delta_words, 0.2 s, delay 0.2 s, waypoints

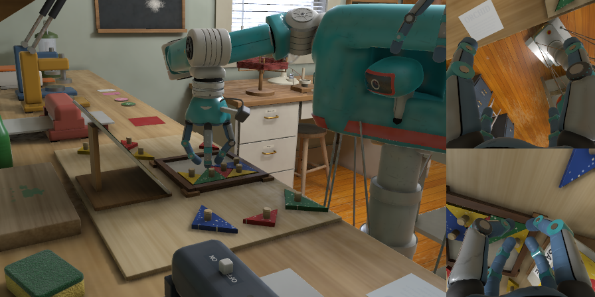R -23 288 805, 1 100 0, -100 1 -3, 24, tips 0 -19 123, 18 0 123, 0 18 123, -18 0 123. L 319 52 620, 0 100 0, -81 0 58, 126, tips 0 73 123, 73 0 123, 0 -73 123, -73 0 123. Base. Camera 368, 1 31 95, 100 -3 0

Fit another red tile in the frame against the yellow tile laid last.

R right 85 near 98 ccw 41 open 1t500500500i501500500m500501500r500500500 L down 1 B499500500
